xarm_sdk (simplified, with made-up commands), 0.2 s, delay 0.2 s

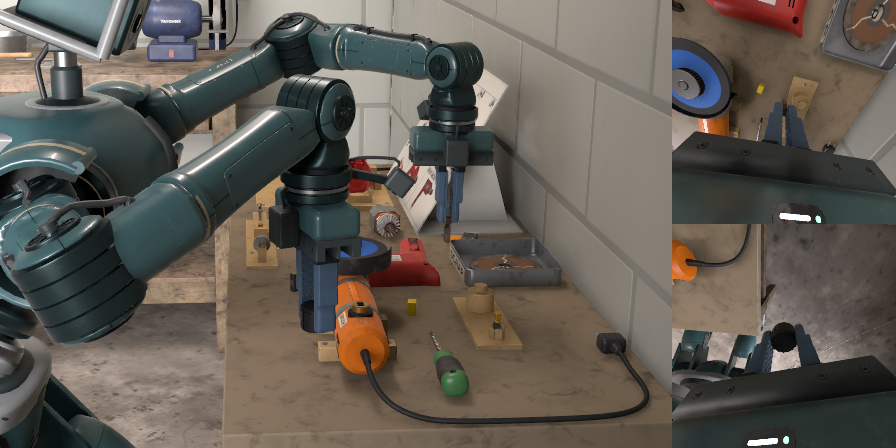R 336 -304 966, 1 0 -100, 39 -92 0, 30. L 520 158 943, -1 0 -100, 100 8 -1, 6. Base. Camera 337 -1363 1367, 2 96 -28, 100 -1 1
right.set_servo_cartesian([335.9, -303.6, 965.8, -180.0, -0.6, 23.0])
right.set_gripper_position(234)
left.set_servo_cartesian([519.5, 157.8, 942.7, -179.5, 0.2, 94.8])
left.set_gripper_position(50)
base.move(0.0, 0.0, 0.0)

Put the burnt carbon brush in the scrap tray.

right.set_gripper_position(0)
left.set_servo_cartesian([565.6, 235.0, 929.7, -179.7, 0.0, 94.8])
left.set_gripper_position(0)
